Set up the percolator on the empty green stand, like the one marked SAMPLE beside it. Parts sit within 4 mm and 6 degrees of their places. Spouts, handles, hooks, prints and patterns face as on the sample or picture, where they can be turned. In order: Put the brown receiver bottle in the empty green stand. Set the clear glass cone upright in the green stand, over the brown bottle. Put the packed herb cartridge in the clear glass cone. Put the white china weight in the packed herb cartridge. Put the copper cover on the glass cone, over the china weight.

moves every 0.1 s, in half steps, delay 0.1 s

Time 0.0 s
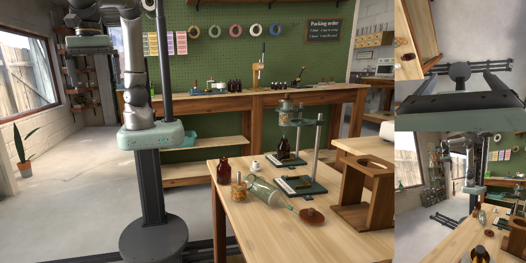C516 R429509416500600500401500486110e437436505

hold
B500504500
B500513500
B500525500
B501538501
B501548501
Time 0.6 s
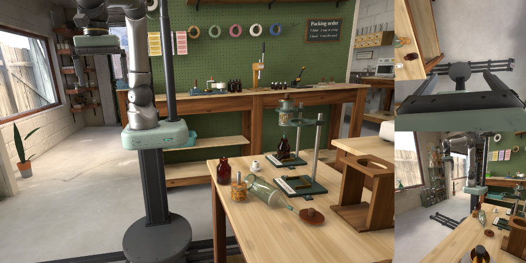C516 R437509417500600500401500486110e443436505

B500555501
B501560501
B501563501
B501562501
B501558501
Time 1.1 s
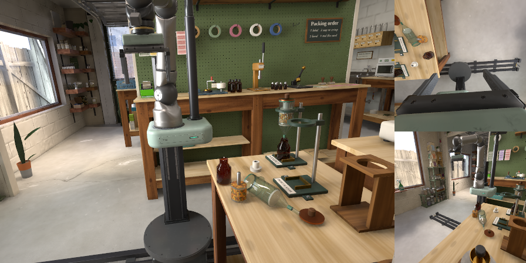C516 R469509421500600500401500486110e473436509

B501552500
B501543500
B500533501
B501521501
B501509500
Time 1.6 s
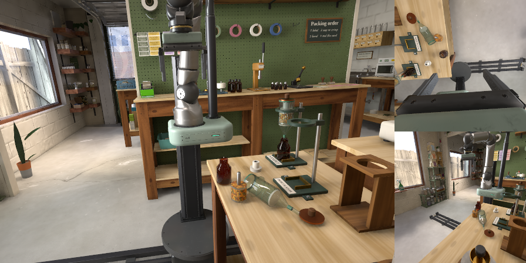C516 R494509424500600500401500486110e500436513

hold
hold
hold
hold
hold
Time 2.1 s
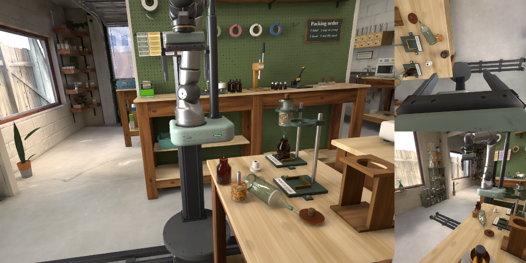C516 R495509424500600500401500486110e502436513

R503510501499496498489
R506522501495492496479
R508538502493486493500
R512552504489480490489
R514560503485474488500
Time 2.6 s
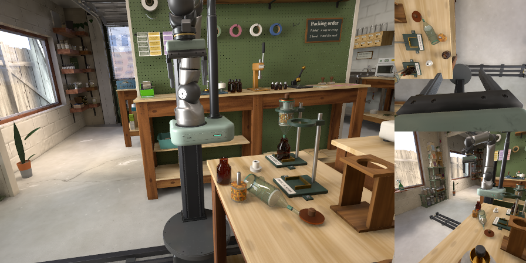C516 R496515424504600496403503477078e501435514

R515562505486472485500
R516562502486470485500
R516560502484470487500
R514558503483472485500
R514558503485472484500
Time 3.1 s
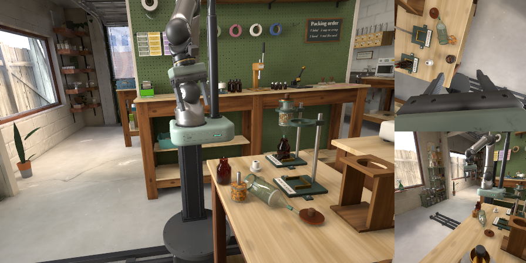C516 R501532425520597485414510451078e498435514

R516556502486470485500
R514554503484470487500
R514554503484470487500
R515554505484470487500
R515556505483470485500
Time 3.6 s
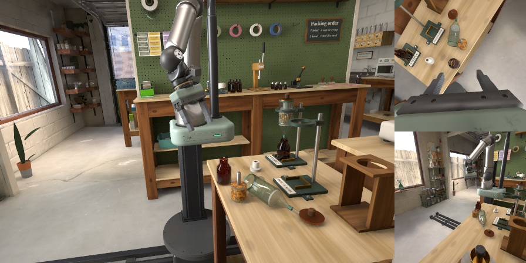C516 R505548426538590480432512427078e501437506

R513556506483470485500e514522438
R516556506484470487500
R519556507484470487500
R517558508486470485500
R515562509486470485500
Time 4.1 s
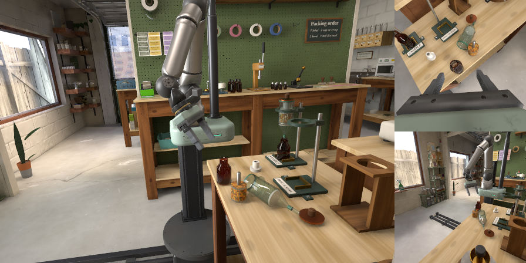C516 R509564427555581480457507410078e504444489

R515560509484472487500
R515554509485476488500
R512540507492482491500
R508526505495490496500
R504512502497496499500e507514486
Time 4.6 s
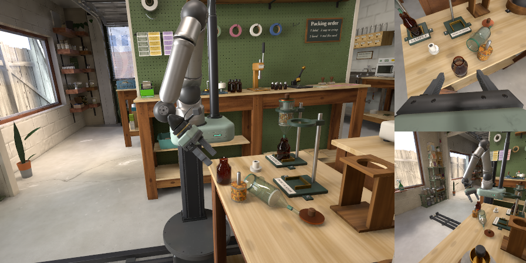C516 R513578429567572485478501403078e503455470

Re507506496
hold
R500500500500500500500
hold
R508508497
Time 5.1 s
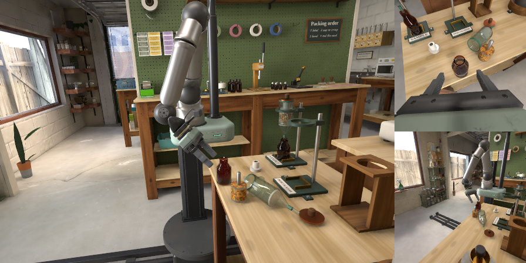C516 R513579430568572485479500402078e504457469

R518520495
R532534494
R539544491
R538542492
R530534495500500500500
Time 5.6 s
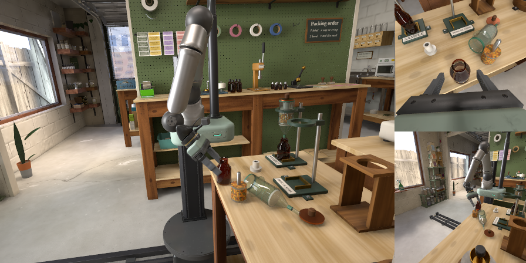C516 R521587428568572485479500402078e507461464

R521524496
R514516496
hold
R502500499
R500500500500500500460
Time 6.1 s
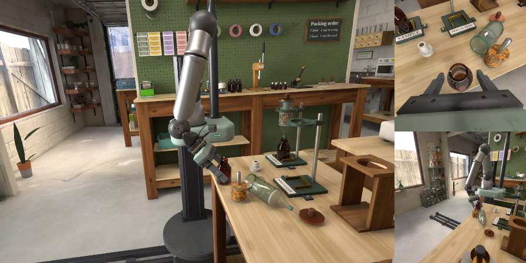C516 R525592427568572485479500402078e509466461

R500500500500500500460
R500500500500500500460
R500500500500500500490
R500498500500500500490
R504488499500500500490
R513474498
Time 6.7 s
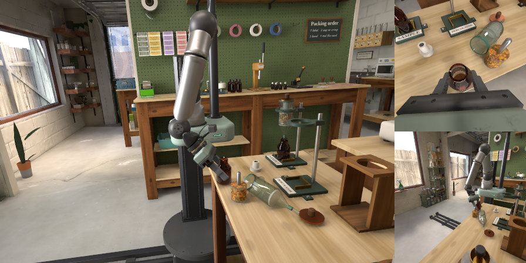C516 R525592427568572486479500402050e509466461

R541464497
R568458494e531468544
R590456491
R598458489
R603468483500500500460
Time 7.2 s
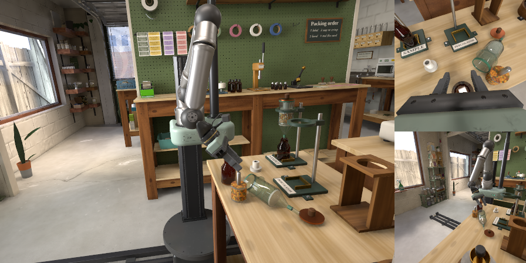C516 R539582426568572486479500402043e515458470

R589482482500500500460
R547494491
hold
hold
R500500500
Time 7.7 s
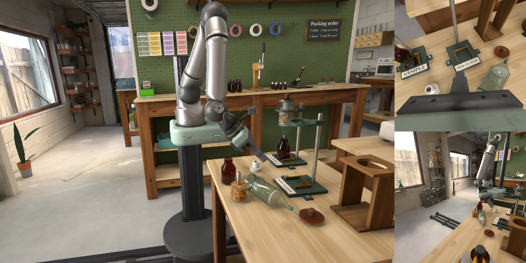C516 R556577423568572486479500402000e520456476

R497500499500500500526
R485498503
R467492505500500500534
R443484504
R421480506500500500525
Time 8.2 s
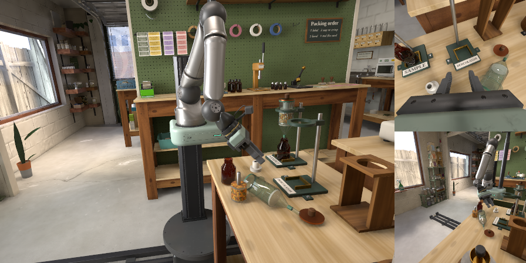C516 R553577423568572486479500402053e519455476

R404494515
R399510521
R400520522
R409522519e471516471
R434518512
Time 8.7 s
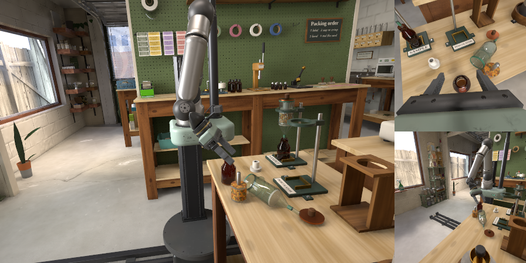C516 R527576427568572485479500402078e508454473

R462512508
R483504504
R496502501
hold
hold
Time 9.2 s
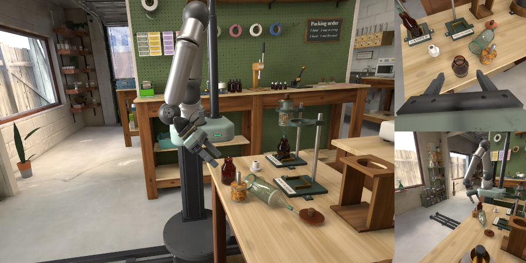C516 R517579429568572486479500402078e504456469

R508508497
R518520495
R533534493
R542542492
R539540491
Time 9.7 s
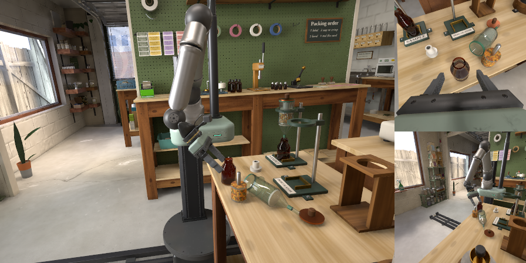C516 R522585428568572486479500402078e506459467

R532532494
R521522496
R514514496
R506508498
R503502501
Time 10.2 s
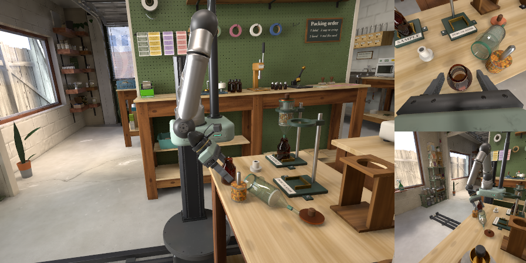C516 R529592426568572486479500402078e510465462

hold
R500500500500500500460
R500500500500500500460
R500500500500500500460
R500500500500500500490
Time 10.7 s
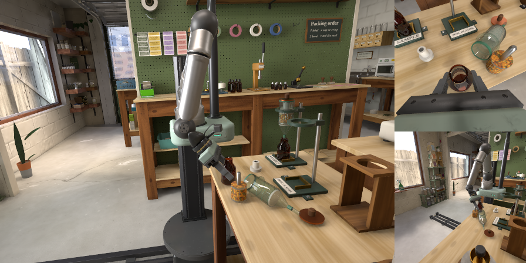C516 R529592427568572486479500402051e511465462

R500498500500500500490
R502486499500500500490
R507472500
R532462498
R560456497
R583458496
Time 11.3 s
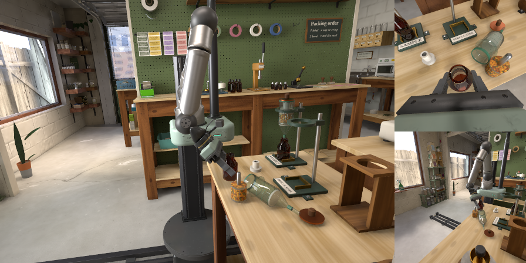C516 R532586426568572486479500402050e511461466

R595462493e537478542
R601472486
R601484479
R598498467
R595512459
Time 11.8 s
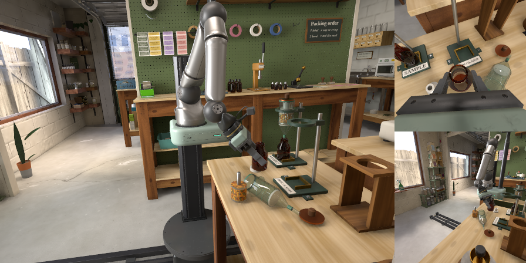C516 R558578423568572486479500402050e521456476

R590516463
R582512468499500498500
R557510477
R535510487
R516506495
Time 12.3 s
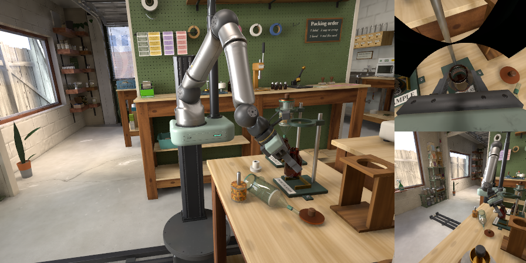C516 R581581414568572486479500402050e530464472

hold
hold
hold
hold
R499508498
R499516498501500502500
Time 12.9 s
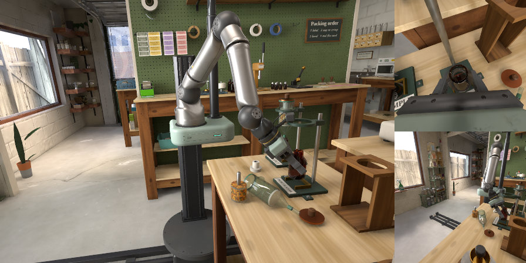C516 R583582413568572486479500402050e531465472

R499524498
R499526498
R500522500
R500514500
R500506500
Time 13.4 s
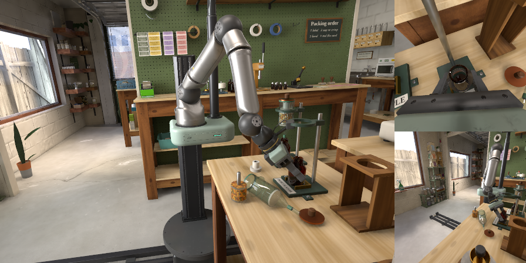C516 R583588413567572486479501402050e533469469

hold
hold
R498500501500500500519
hold
R500500500
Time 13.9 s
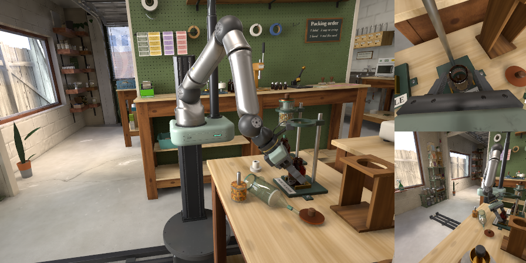C516 R583589413567572486479500402070e533469468

hold
R498500501
R492492503
R483482504e496484512
R470468505501502502500
R461460506502504503500
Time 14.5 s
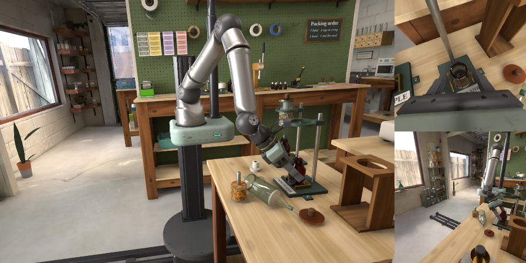C516 R580586414567573486479501402069e532468469

R457464504507514510500
R460474500512520518500
R461482495514524522500
R460488486514526522500
R464490481514526522500
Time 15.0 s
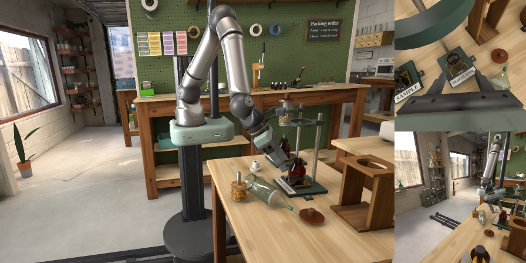C516 R568578413554582483462505407069e529459477

R467492479514524522500
R474490474514526522500
R479490471514526522500
R477494472514526522500
R471500474514526522500
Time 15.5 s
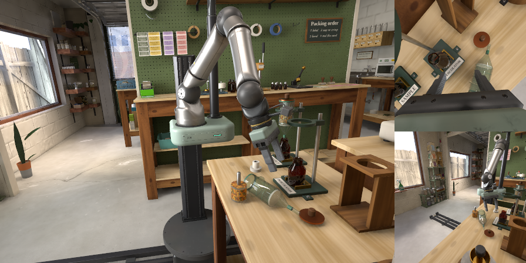C516 R561575407532593484440507420069e536459482

R465506475514526522500
R463510476513526520500e543540493
R464512478513526520500
R465514480512524518500
R473514484509516513500
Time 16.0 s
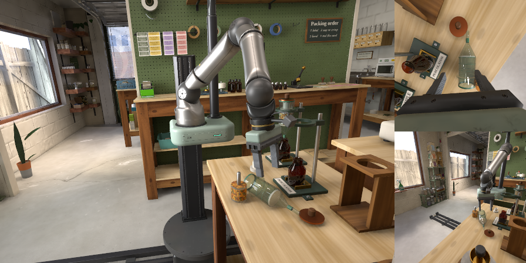C516 R551577400510599492422503438069e547469481

R483512489505510508500
hold
hold
R498500501
hold
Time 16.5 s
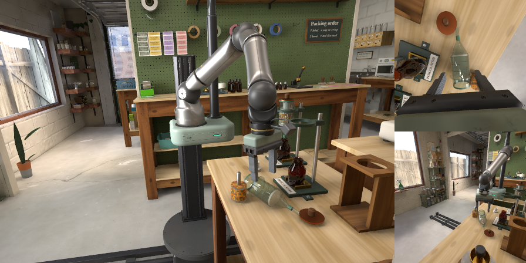C516 R548579398504600495418500443069e550474478

R500502500
R502512499
R502524499
R502540499
R501554497499500503500
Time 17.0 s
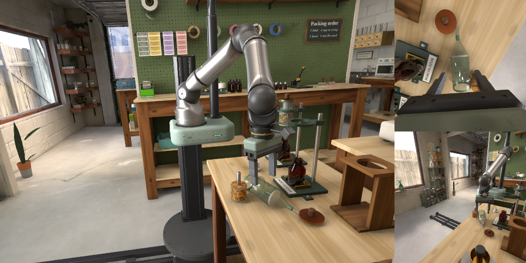C516 R548583398504600495418500443069e550475477

R502552496
R501540497e508526487
R500528500e506518491
R502518499e504512495
R502508499
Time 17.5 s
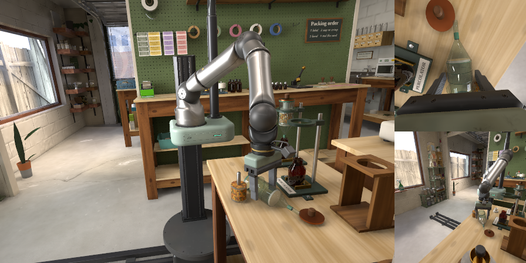C516 R548594397503600495418499443069e552482473

hold
R500500500500500500460
R500500500500500500460
R500500500500500500460
R500500500500500500490
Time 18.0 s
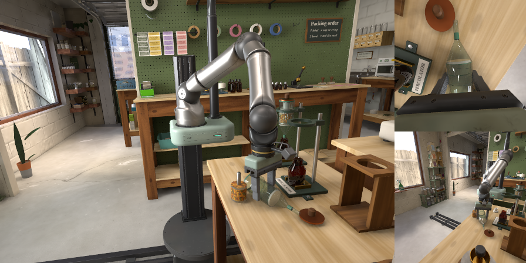C516 R548595397503600495418499443055e552483473

R500498500500502500490
R501490502500504500490
R502480506500506500500
R504480524499516498500
R505486544499526498500
R508492552500530500500
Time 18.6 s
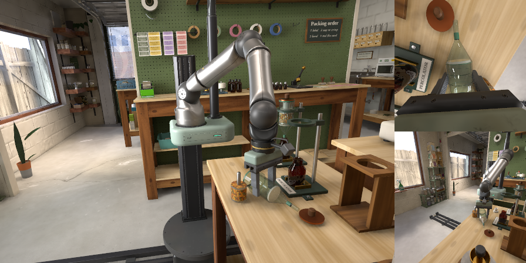C516 R549592400503600495414500449055e553480476

R507498551500530500500
R505504537500522500500e520494530
R506506524500512500500e515500519
R505510511500506500500
R502512503
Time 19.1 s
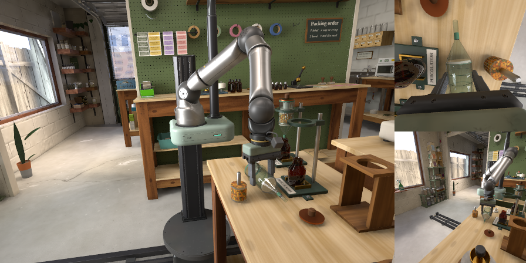C516 R550592411502600494405500469055e557477485

R500512500
R500512500
hold
hold
hold
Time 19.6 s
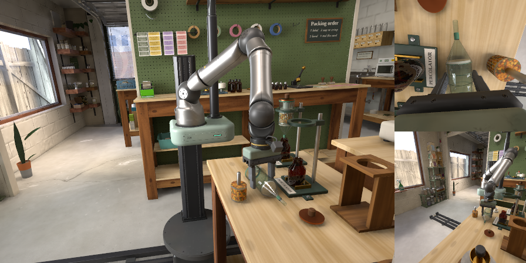C516 R551595411502600494405500470055e557478484

R500500500500500500513
hold
hold
hold
R500492500
R500478500
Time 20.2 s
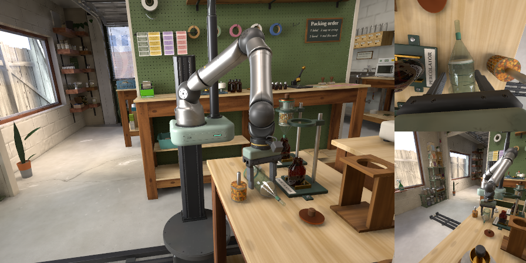C516 R551595411502600494405500470068e557478484

R499456503
R499432506
R496428519e489458541
R489446541e488456548
R487470549500500500514e487462542
